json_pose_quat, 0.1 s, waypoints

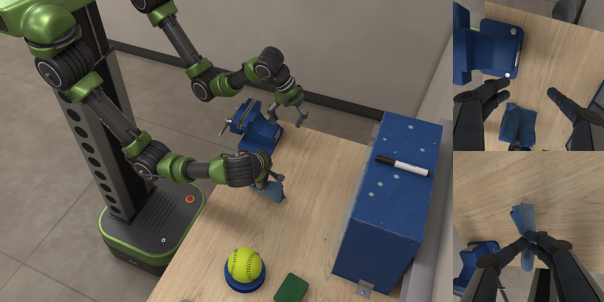R 659 -138 1013, 4 29 -96, -12 -95 -30, 0, tips 0 -9 145, 12 3 147, -12 3 147. L 649 87 1065, 0 0 -100, 99 12 0, 60, tips 0 39 146, 12 -38 147, -12 -38 146. Camera 920 -859 2020, -31 58 -75, 90 43 -4
{"right": {"position": [0.659, -0.138, 1.013], "rotation": [0.149, -0.987, 0.062, -0.013], "gripper": 0.000, "thumb": [0.000, -0.009, 0.145], "index": [0.012, 0.003, 0.147], "middle": [-0.012, 0.003, 0.147]}, "left": {"position": [0.649, 0.087, 1.065], "rotation": [0.001, -0.662, -0.749, 0.001], "gripper": 0.060, "thumb": [0.000, 0.039, 0.146], "index": [0.012, -0.038, 0.147], "middle": [-0.012, -0.038, 0.146]}}

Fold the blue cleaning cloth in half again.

{"right": {"position": [0.659, -0.172, 0.991], "rotation": [0.198, -0.978, 0.062, -0.014], "thumb": [0.000, 0.024, 0.124], "index": [0.012, -0.023, 0.131], "middle": [-0.012, -0.022, 0.131]}, "left": {"position": [0.649, 0.088, 1.065]}}
